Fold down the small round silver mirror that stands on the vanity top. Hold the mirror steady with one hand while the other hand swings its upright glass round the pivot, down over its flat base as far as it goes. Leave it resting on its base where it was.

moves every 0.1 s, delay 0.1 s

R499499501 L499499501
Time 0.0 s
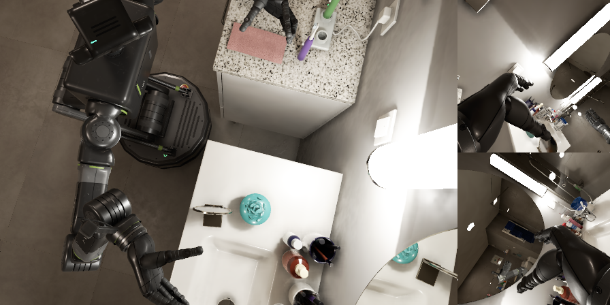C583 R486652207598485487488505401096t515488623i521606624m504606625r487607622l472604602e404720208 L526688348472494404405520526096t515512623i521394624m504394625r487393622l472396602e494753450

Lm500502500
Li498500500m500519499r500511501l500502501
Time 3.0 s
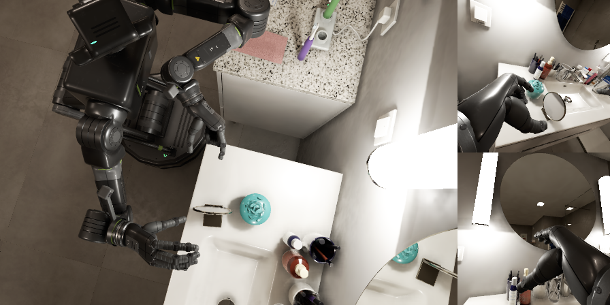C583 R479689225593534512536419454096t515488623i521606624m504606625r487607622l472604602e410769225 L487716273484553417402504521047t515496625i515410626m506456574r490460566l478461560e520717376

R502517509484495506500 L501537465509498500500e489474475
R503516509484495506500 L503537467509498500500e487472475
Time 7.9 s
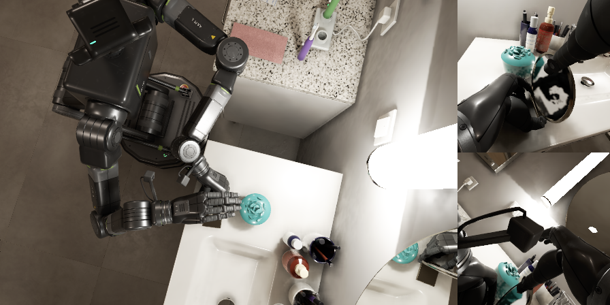C583 R498719241577564496563426523096t515488623i521606624m504606625r487607622l472604602e403768225 L491757237488569429401500517036t517487624i516416626m506456572r490460564l479461558e505725347

R499501495 Lt499489499m500500497r500500497l501500497
R499503489 Lt499488499m500500497r500500497
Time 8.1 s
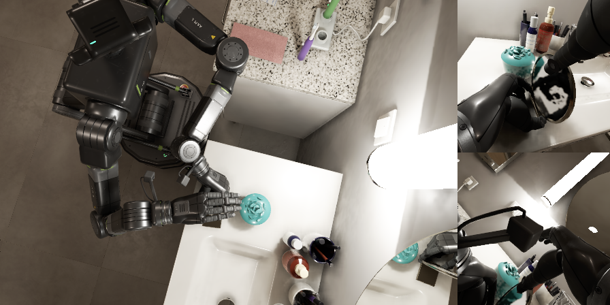C583 R498719241577564496563426523096t515488623i521606624m504606625r487607622l472604602e403768225 L491757237488569429401500517035t517487624i516417625m506456570r490460562l479461556e505725347

R499503486501501500500 Lm500500497r500500497l500500498
R499502484502502499500 Lm500500497r500500497l500500498
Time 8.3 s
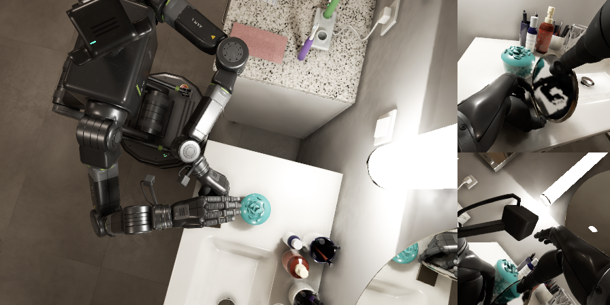C583 R498720238577564496563426523096t515488623i521606624m504606625r487607622l472604602e402769226 L491757237488569429401500517035t517486624i516417625m506456568r491460561l480461555e505725347

R498503480503503499500
R498506478504504498500 Lm500500497r499499498l500499498
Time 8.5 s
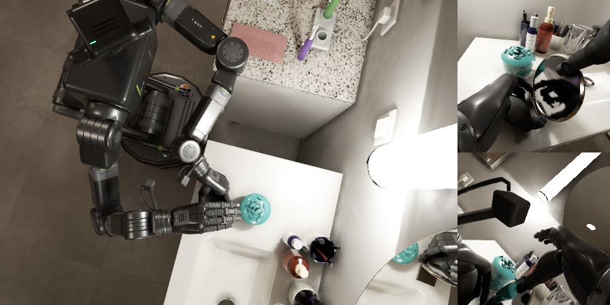C583 R498720234577563496563425520096t516488623i521606624m504606625r487607622l472604602e402770227 L491757237488569429401500517035t517486625i516417625m506456566r491460559l479461553e505725347

R498509477505505498500
R498511477505505498500
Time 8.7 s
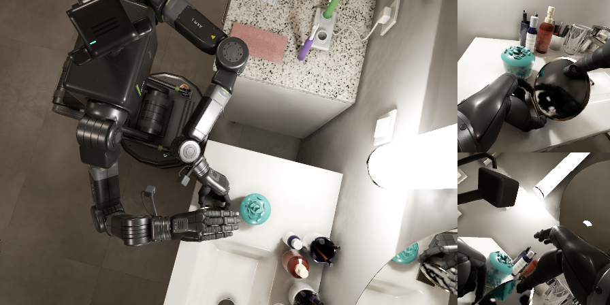C583 R497722229578562496562423515096t516488623i521606624m504606625r487607622l472604602e401773229 L491757237488569429401500517035t517486625i516417625m506456565r490459558l479460552e505725347

R498513478505504499500 Lm500499498r500499499l500499499
R499514480505504499500
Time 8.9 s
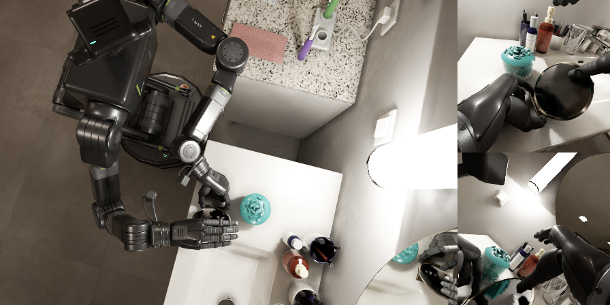C583 R497725223579562496562422510096t516488623i521606624m504606625r487607622l472604602e400775232 L491757237488569429401500517035t517486625i516417625m506456564r490459557l479460552e505725347

R499514484504504498500t499499500
R499514487504504498500 Lr500499499l500499500
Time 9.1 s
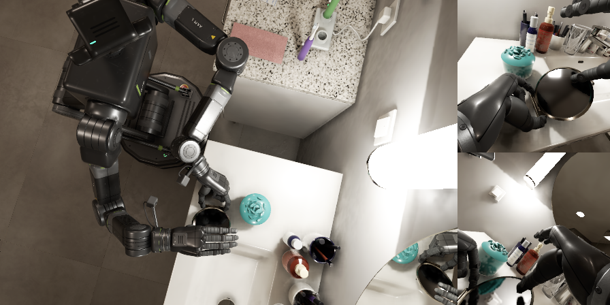C583 R497728219579561496561421506096t516488623i521606624m504606625r487607622l472604602e400778234 L491757237488569429401500517035t517486625i516417625m506455562r490458557l478459551e505725347

R499512491503503499500
R499510493502502500500
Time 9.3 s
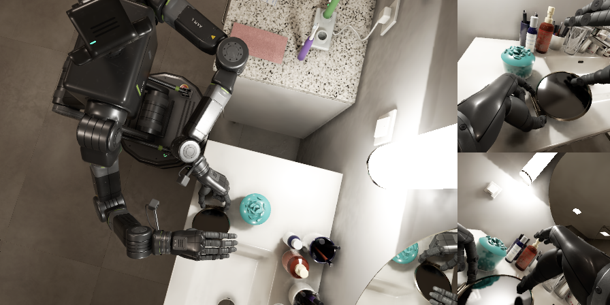C583 R497732216580560495560420501096t515487623i521606624m504606625r487607622l472604602e399780237 L491757237488569429401500517035t517486625i516417625m506455562r490458556l478459551e505725347

R499507496501501500500
R500504498
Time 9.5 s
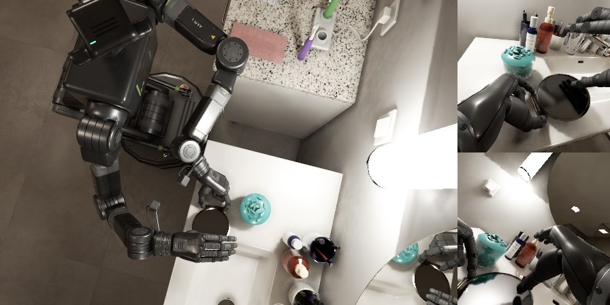C583 R496734215580560495560420500096t515488623i521606624m504606625r487607622l472604602e399781239 L491757237488569429401500517035t517486625i516417625m506455562r490458556l478458551e505725347

R500503499
hold
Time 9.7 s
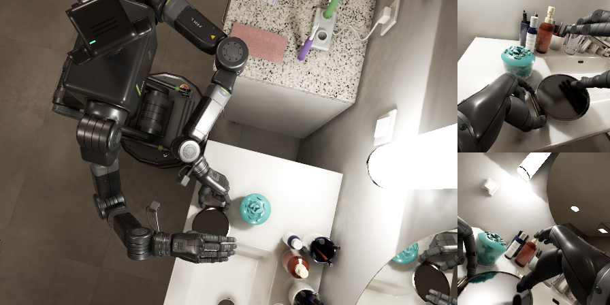C583 R496734214580560495560420499096t516490624i521606624m504606625r487607622l472604602e399782240 L491757237488569429401500517035t517486625i516417625m506455562r490458556l478458551e505725347

hold
hold
R502497501t498495498 L500500502t499492499i500509499r500499500
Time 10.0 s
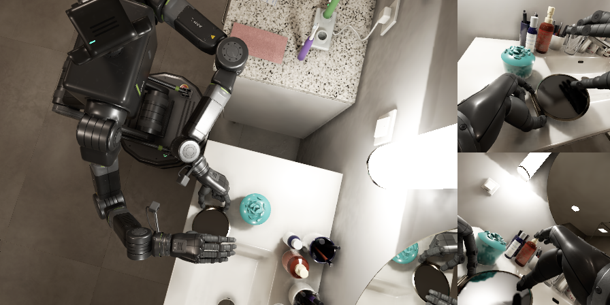C583 R496734214580560495560420499096t516491624i521606624m504606625r487607622l472604602e398782240 L491757237488569429401500517035t517486625i516417625m506455562r490458556l478458551e505725347

R502491501 L500498502t500497500i500503500r500499500
R501482501t498495498 Lt500501500i500499500r500501500
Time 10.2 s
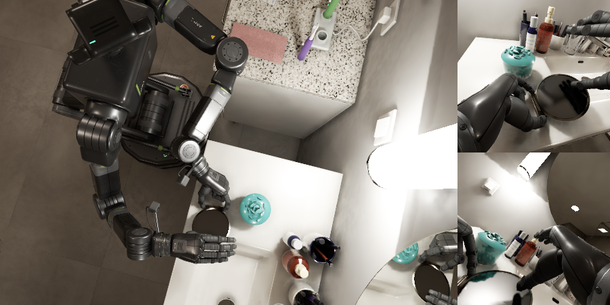C583 R496734214579561495561420499096t516490624i521606624m504606625r487607622l472604602e398782239 L491757237488569429401500517035t517486625i516417625m506455562r490457556l478458551e505725347

R499474502t499500500 L499496502t500501500r500501500
R498468502t500502501 L499493503t500502500i500498500
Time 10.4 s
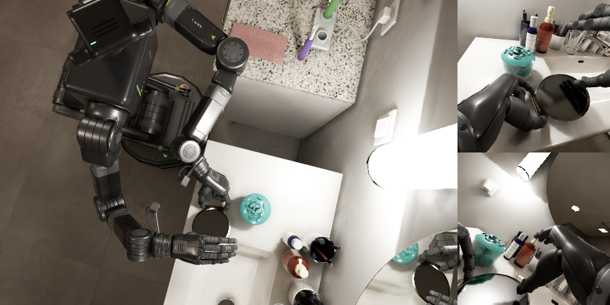C583 R497731214580560495560420499096t515486622i521606624m504606625r487607622l472604602e399780237 L491757237488570429401500517037t518487625i516416625m506455562r490457556l478458551e505725347

R497465502t501502501 L499490505t500501500i500499500
R495463502 L498486509t499506500i500496500m500501504r500501502l500501501
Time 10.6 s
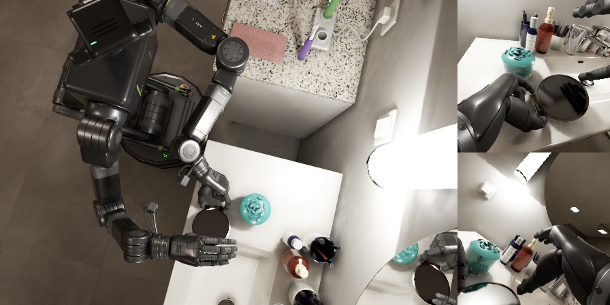C583 R496724214580560495560420500096t514486622i521606624m504606625r487607622l472604602e401776233 L491755237488570429401500517038t518488625i516416625m506455562r490458556l478458551e505724347

R493463502 L497481514t498511500i499491500m500502507r500501506l501502505
R490464502 L496475520t498514500i499488500m500501508l500501503e508486510
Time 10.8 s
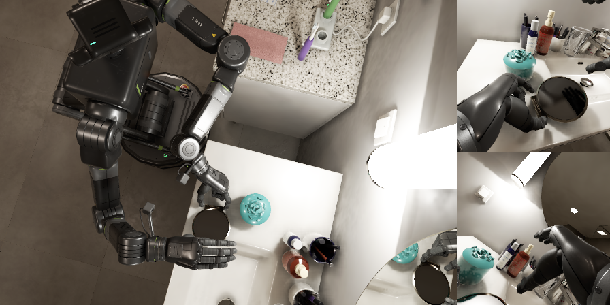C583 R495717214580560495560420500096t515487623i521606624m504606625r487607622l472604602e402771228 L491753239488570429401500517040t517490625i516414625m506455563r490458557l478458551e506723348

R489468502 L496471524i500492500m500500506l501502503e509475513
R488473502 L495468527i500497500m500500504r500500502l501502503e509462516
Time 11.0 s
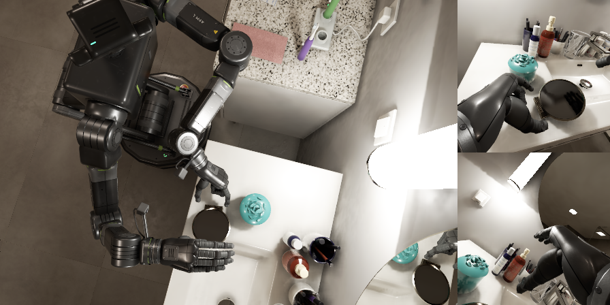C583 R494709214580560495560420500096t515487623i521606624m504606625r487607622l472604602e402766223 L490748243488570429401500517053t516499625i515406626m506457569r490459561l478460555e508720351

R488478502 L495468528m500500503r500500502e507456518
R490484502 L496473524r500500502l500500502e504467515
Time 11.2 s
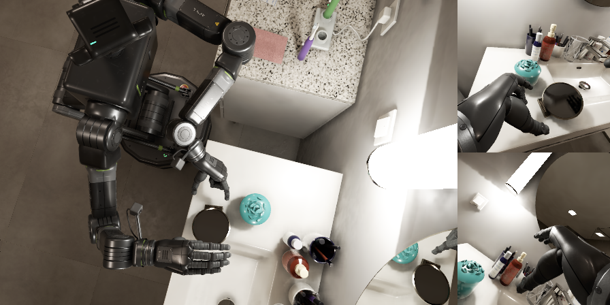C583 R491703214580560495560420500096t515487623i521606624m504606625r487607622l472604602e402761221 L489741248488569429401500517059t515504625i515403626m506457572r490459563l479461556e510712355

R493488502 L497478518r500500502e501476511
R496493501 L498487510l500500501e500484507
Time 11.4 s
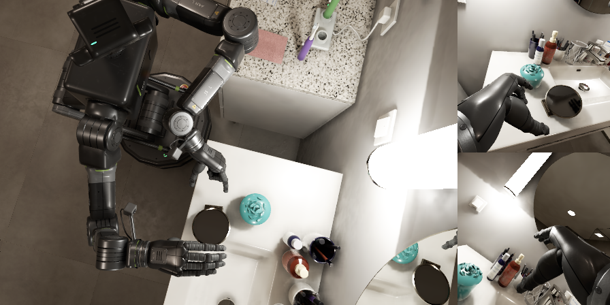C583 R489700215580560495560420500096t515487623i521606624m504606625r487607622l472604602e402759219 L488735254488569429401500517059t515504625i515403626m506457574r490459564l479462558e511704359

L499495504r500501501l500499501
hold
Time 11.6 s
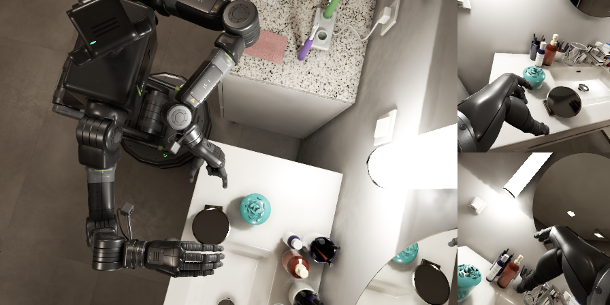C583 R488698215580560495560420500096t515487623i521606624m504606625r487607622l472604602e402758219 L488732256488570429401500517059t515504625i515403626m506457574r490459565l479462558e511701361

hold
R500499502
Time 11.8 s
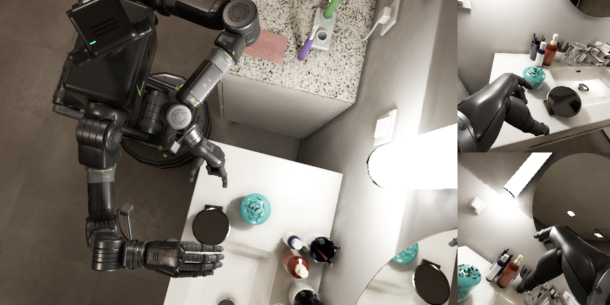C583 R488698214580560495560420500096t515487623i521606624m504606625r487607622l472604602e402758219 L488732256488570429401500517059t515504625i515403626m506457574r490460566l479461559e512700361

hold
R500499502
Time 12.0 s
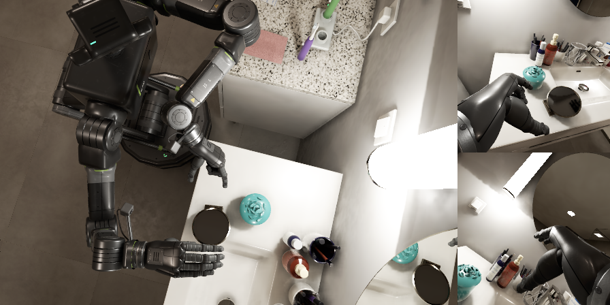C583 R488698215580560495560420500096t515487623i521606624m504606625r487607622l472604602e402758219 L488732256488570429401500517059t515504625i515403626m506457574r490460566l479461559e512700361

R500499502
hold
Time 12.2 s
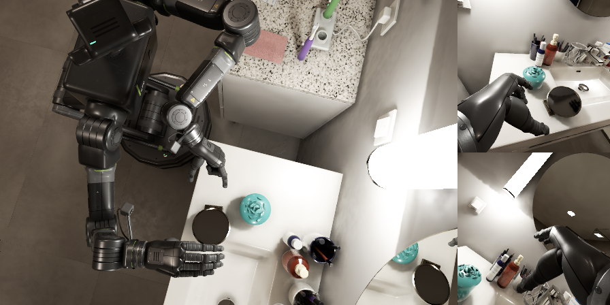C583 R488699215580560495560420500096t515487623i521606624m504606625r487607622l472604602e402758219 L488732256488570429401500517059t515504625i515403626m506457574r490460566l479461559e512700361

hold
hold
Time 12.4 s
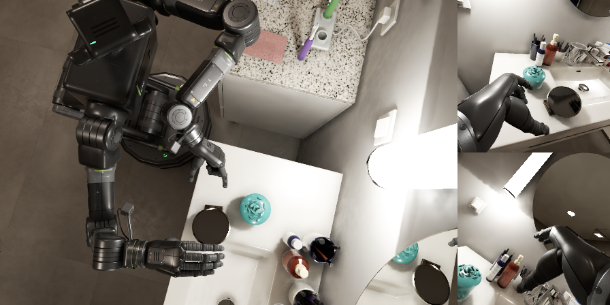C583 R488699215580560495560420500096t515487623i521606624m504606625r487607622l472604602e402758219 L488732256488570429401500517059t515504625i515403626m506457574r490460566l479461559e512700361

hold
hold
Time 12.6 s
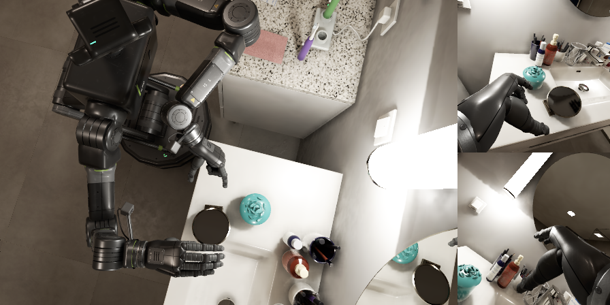C583 R488699215580560495560420500096t515487623i521606624m504606625r487607622l472604602e402758219 L488732256488570429401500517059t515504625i515403626m506457574r490460566l479461559e512700361

done
